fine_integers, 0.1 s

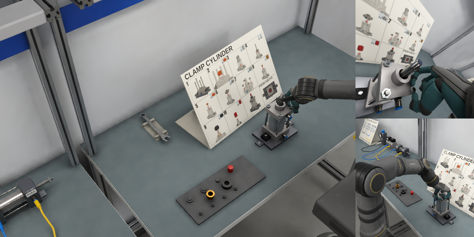R 429 50 138, -1 0 -100, 70 -71 -1, 2, tips 6 27 90, 23 47 91, 6 38 60. Base. Camera -191 990 1220, 56 -40 -72, -61 -79 -3
42941,5029,13765,-28987,-11944,45,216,621,2747,9011,2321,4678,9116,571,3768,5983,0,0,0

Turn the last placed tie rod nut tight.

42935,5035,13769,-28988,-11943,44,0,1124,3291,8967,2026,4179,8952,571,3768,5904,-9,-18,0
